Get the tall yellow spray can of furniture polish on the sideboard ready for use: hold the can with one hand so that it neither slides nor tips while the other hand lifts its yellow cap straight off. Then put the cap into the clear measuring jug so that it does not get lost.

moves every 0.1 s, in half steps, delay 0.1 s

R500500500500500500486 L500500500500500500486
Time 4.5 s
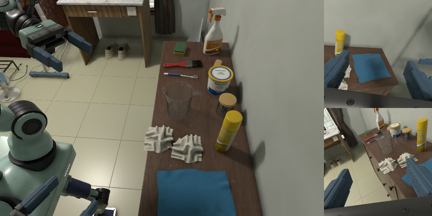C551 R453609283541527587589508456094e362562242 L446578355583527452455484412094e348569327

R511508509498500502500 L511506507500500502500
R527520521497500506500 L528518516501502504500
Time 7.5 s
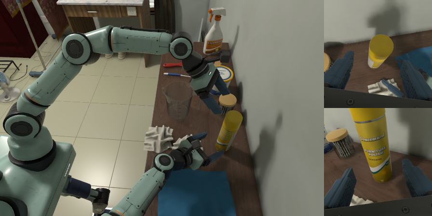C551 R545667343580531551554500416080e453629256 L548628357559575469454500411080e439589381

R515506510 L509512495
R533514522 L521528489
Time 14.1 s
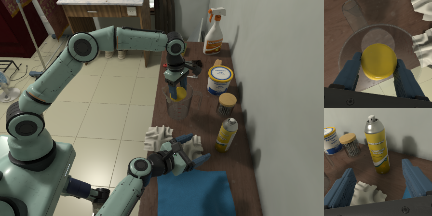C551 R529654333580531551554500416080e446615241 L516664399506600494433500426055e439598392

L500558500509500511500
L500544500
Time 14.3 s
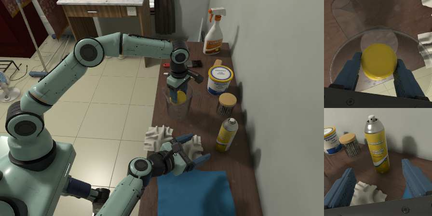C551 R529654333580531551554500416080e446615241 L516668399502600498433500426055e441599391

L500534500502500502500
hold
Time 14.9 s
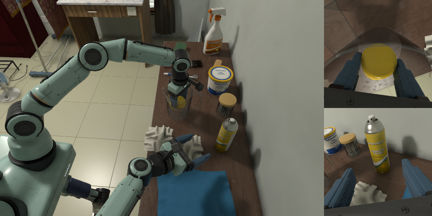C551 R529654333580531551554500416080e446615241 L516675399500600500433500426055e443602390

L500504500
L500510500
L500514500
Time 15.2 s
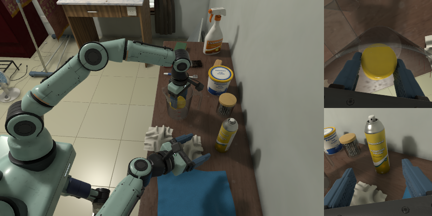C551 R529654333580531551554500416080e446615241 L516675399500600500433500426055e443602390

L500516500
L500500498
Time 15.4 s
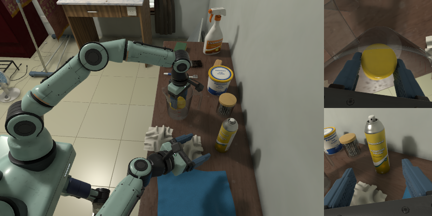C551 R529654333580531551554500416080e446615241 L516676400500600501433501426055e443602390

hold
hold
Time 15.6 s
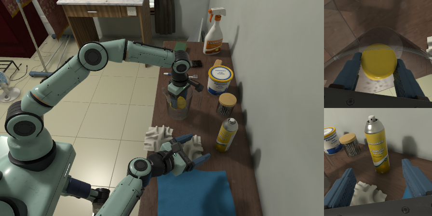C551 R529654333580531551554500416080e446615241 L516676400501600502433502426055e443602390

hold
hold
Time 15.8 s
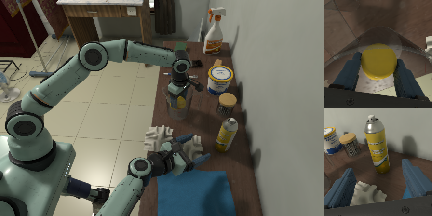C551 R529654333580531551554500416080e446615241 L516676399500600500433500426055e443602390

L500500500
L500500500500500500510
L500500500500500500507
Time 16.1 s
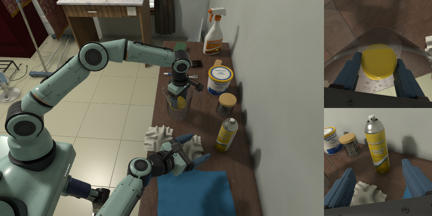C551 R529654333580531551554500416080e446615241 L516676399500600500433500426055e443602390

hold
hold
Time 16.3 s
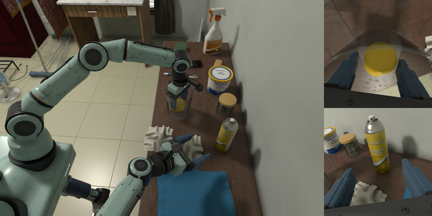C551 R529654333580531551554500416080e446615241 L516676399500600500433500426062e443602390

L500496500
L500484500
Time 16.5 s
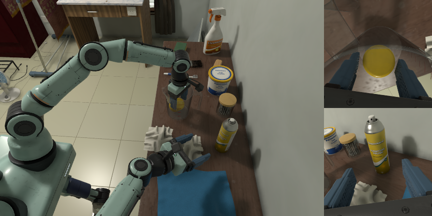C551 R529654333580531551554500416080e446615241 L516676399500600501433500426062e443602390

L500464500
L500438500
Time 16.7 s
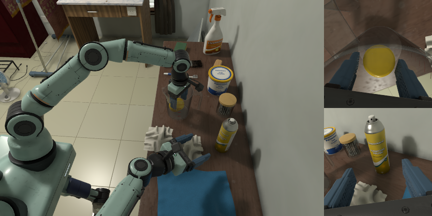C551 R529654333580531551554500416080e446615241 L516675399500600500433500426062e443601390

L500418500498500498500
L500402500493500493500
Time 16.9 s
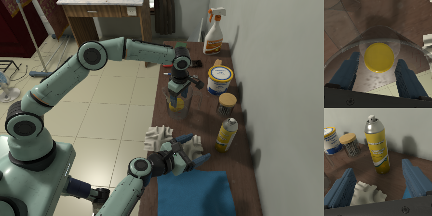C551 R529654333580531551554500416080e446615241 L516671399500600500433500426062e442601390

L500396500486500488500
L500400500479500479500
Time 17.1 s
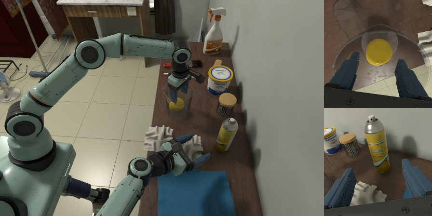C551 R529654333580531551554500416080e446615241 L516663399501600499433500426062e441598389

L498410500474502473500
L496422502470502468500
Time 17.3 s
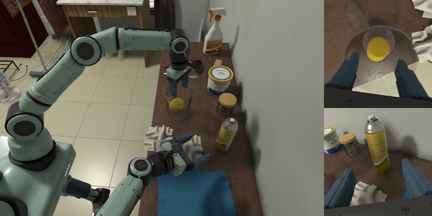C551 R529654333580531551554500416080e446615241 L516653399508599492433500426062e436593391

L495426505470500468500
L491430509470500468500
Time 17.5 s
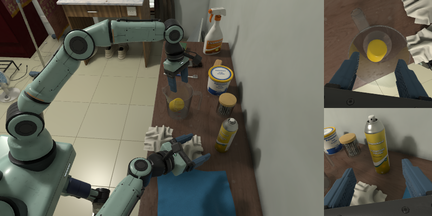C551 R529654333580531551554500416080e446615241 L516647399515598486432500426062e434591392

L487434512472500469500
L486442514476500473500e445474525
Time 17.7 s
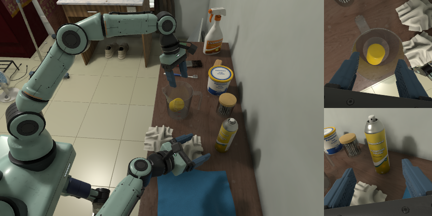C551 R529654333580531551554500416080e446615241 L515642400524594477433500426062e428587394

L484448514479500477500
L484456514484500482500
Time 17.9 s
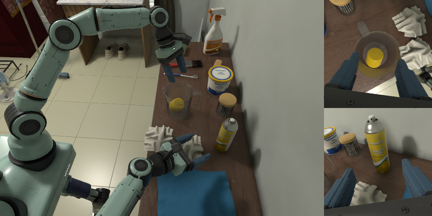C551 R529654333580531551554500416080e446615241 L514635401534589469433500426062e421584397

L486464514486500486500
L491478507
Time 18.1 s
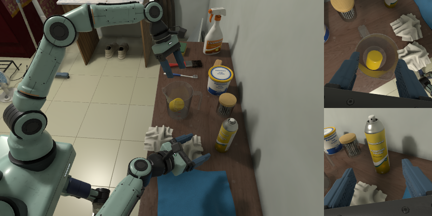C551 R529654333580531551554500416080e446615241 L512632403538585465433500426062e418583398

L495490505
hold
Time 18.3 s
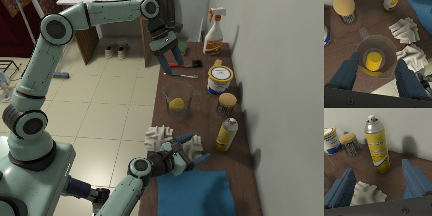C551 R529654333580531551554500416080e446615241 L512630403540584463433500426062e418582398

hold
hold
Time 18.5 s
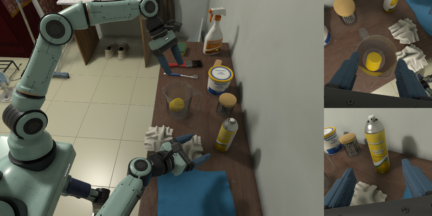C551 R529654333580531551554500416080e446615241 L511630403541583463433500426062e417582398

hold
hold
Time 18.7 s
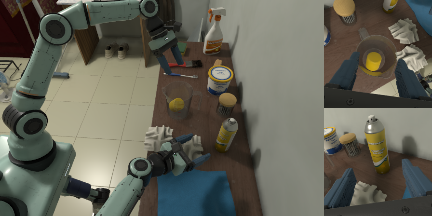C551 R529654333580531551554500416080e446615241 L511630404541583463433500426062e417582398

hold
hold
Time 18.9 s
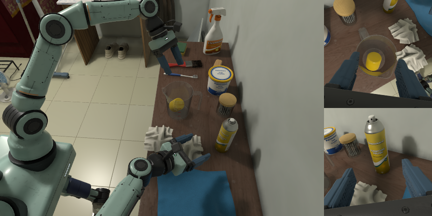C551 R529654333580531551554500416080e446615241 L511630404541583463433500426062e417582398

hold
hold
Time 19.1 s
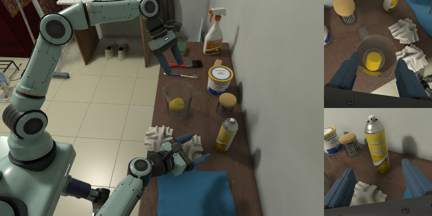C551 R529654333580531551554500416080e446615241 L511630404541583463433500426062e418582398

done
